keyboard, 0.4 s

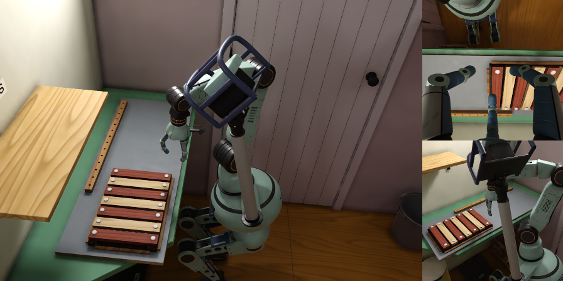R -60 1080 1177, 0 100 0, -55 0 -83, 70, tips 0 -43 147, 37 21 146, -37 21 147. Base. Camera 1262, 4 65 76, 100 -6 0

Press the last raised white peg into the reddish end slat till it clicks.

esc
